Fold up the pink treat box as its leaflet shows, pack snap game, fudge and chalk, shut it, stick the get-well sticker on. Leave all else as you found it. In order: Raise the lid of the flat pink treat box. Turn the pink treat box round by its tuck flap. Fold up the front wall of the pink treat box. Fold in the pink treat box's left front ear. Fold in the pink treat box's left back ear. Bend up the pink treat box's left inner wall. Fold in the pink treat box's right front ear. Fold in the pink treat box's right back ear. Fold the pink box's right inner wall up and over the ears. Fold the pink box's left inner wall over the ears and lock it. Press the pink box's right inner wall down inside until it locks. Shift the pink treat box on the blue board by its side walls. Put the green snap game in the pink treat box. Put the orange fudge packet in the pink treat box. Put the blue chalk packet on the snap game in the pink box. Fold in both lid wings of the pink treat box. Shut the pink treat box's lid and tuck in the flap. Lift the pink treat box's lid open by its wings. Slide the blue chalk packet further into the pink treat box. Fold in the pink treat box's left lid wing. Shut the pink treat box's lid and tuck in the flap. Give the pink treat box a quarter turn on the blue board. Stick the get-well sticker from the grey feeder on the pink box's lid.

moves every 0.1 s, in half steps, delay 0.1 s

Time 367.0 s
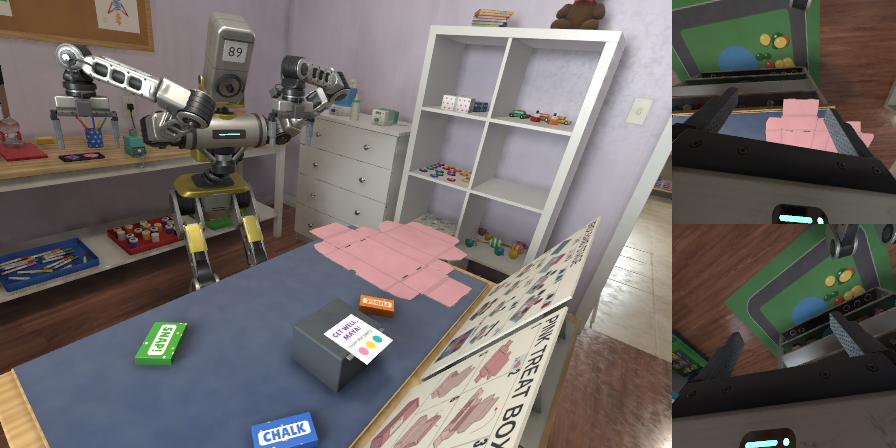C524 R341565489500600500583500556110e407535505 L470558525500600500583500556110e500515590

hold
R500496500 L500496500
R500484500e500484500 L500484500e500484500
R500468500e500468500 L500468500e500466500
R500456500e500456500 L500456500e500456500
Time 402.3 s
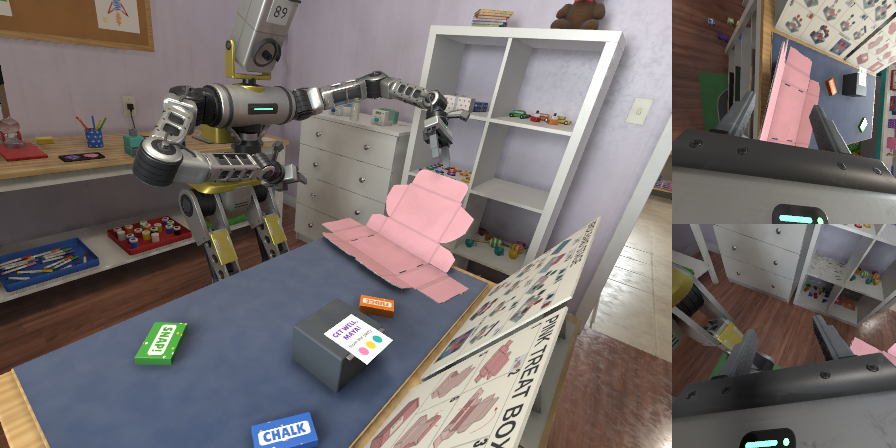C524 R474595539537550578592466479070e407557441 L585556516508572431432453443070e538511612

R522546440467522505500e481522506
R526542433469528504500e481520506
R529536431470532503500e486518505
R531528427473534500500e486516505
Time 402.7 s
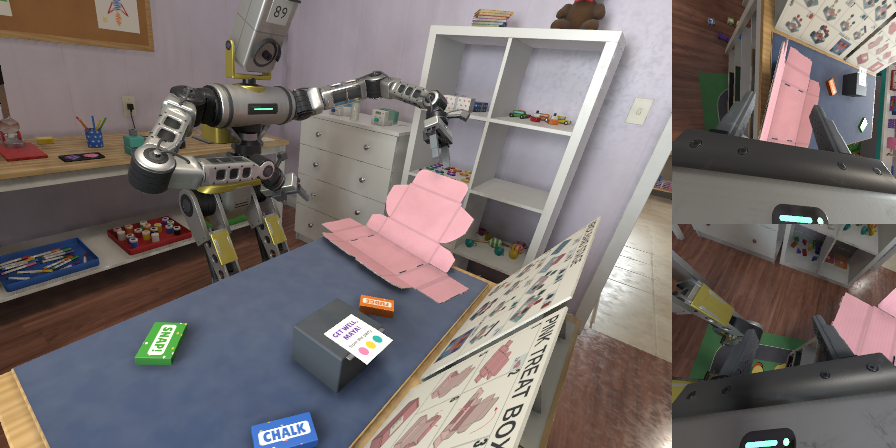C524 R478604528544566560590465473070e404561442 L585556516508572431432453443070e538511612

R530520428477534499500e483516505
R527514431480534499500e486514505
R522508435482532498500e488512505
R519504440485528495500
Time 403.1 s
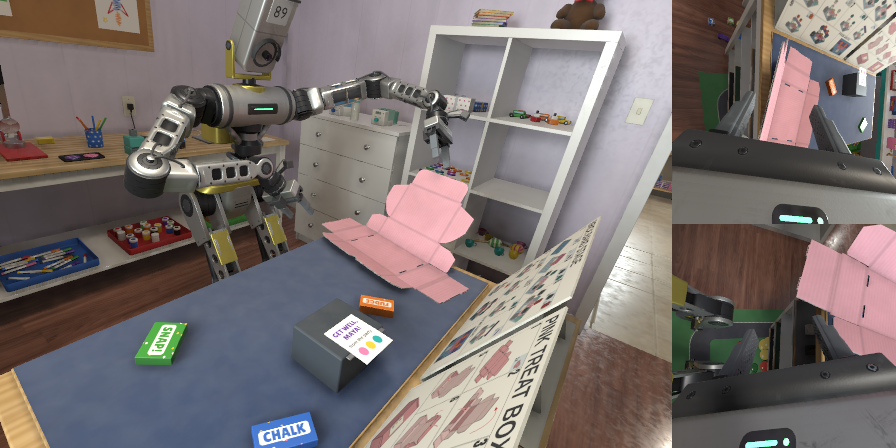C524 R484609512556575535581459458070e401564443 L585556516508572431432453443070e538511612

R515500451488524495500
R512498460490522495500
R509498468492516497500
R504500478496510498500
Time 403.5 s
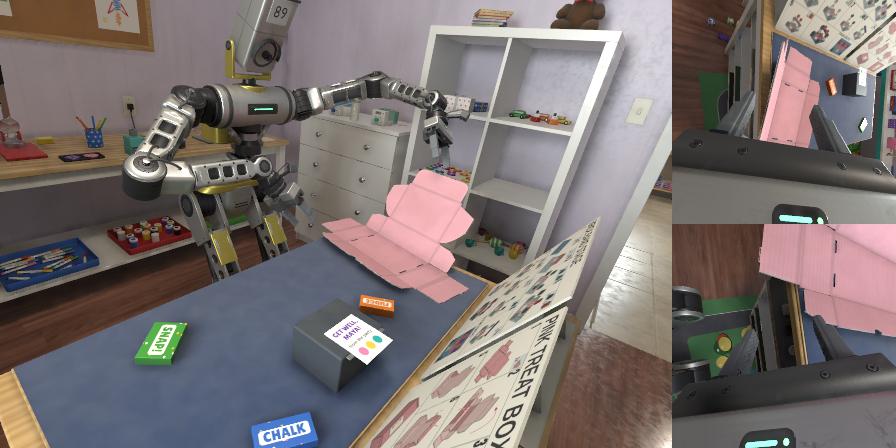C524 R487609501564575516570452448070e399566444 L585556516508572431433453443070e538511612

R503500489499506499500
hold
hold
hold
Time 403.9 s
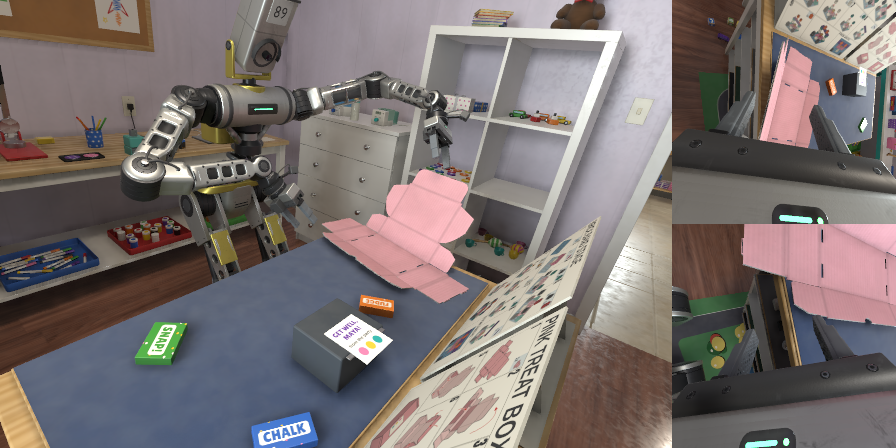C524 R488609498565575511567450445070e398566444 L585556516508572431432453443070e538511612

hold
L513534496494506508500
L520566493489510515500
L504580486491508511500
L481564479497504503460
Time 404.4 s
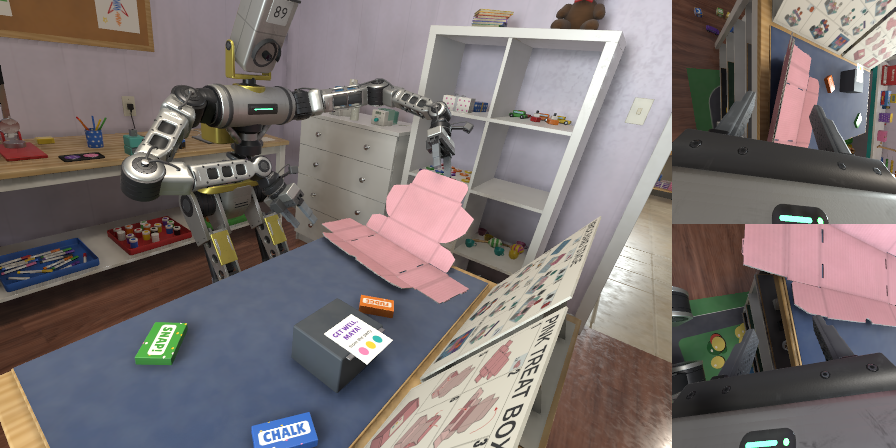C524 R488609498565575511567450445070e398566444 L588565515500569428434446448070e540517609

L480536486500500500460
L493514495500498500460
L501502501500500500470
hold
